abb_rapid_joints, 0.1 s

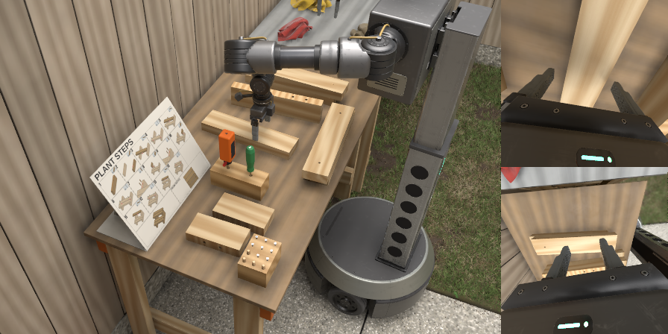R joints 118 44 -116 128 -74 12 68, 428 -291 313, 0 0 -100, -97 -23 0, 55. L joints 87 24 -125 106 -56 -11 -6, 453 202 77, 0 0 -100, 10 -99 0, 107. Torso joints 804. Base. Camera -242 1530 1338, 35 -62 -70, -87 -49 0
T_ROB_R: MoveAbsJ [118.0,43.7,-115.6,127.8,-73.5,12.4,68.3], vmax, fine, tool0;
T_ROB_R: g_MoveTo 54.7;
T_ROB_L: MoveAbsJ [87.4,24.5,-124.5,105.5,-55.7,-11.2,-5.9], vmax, fine, tool0;
T_ROB_L: g_MoveTo 106.8;
Set_torso [803.5];
Set_base [0.0,0.0,0.0];

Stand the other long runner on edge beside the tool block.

T_ROB_R: MoveAbsJ [118.1,43.6,-115.6,127.9,-73.5,12.4,68.4], vmax, fine, tool0;
T_ROB_L: MoveAbsJ [86.7,23.0,-125.2,105.0,-55.0,-11.7,-8.9], vmax, fine, tool0;
